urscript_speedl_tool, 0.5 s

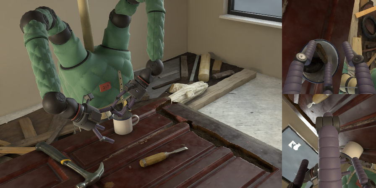R -145 612 972, 68 66 33, -60 75 -29, 102. L -141 657 1185, -68 68 -28, -73 -67 15, 54. Camera 1575, -3 44 90, 100 7 0

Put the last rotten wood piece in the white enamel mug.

speedl(in_tool([0.000, 0.000, 0.000, 0.00, 0.00, 0.00]), a=5) # right
rq_move(0) # right
speedl(in_tool([0.000, 0.000, 0.000, 0.00, 0.00, 0.00]), a=5) # left
rq_move(90) # left
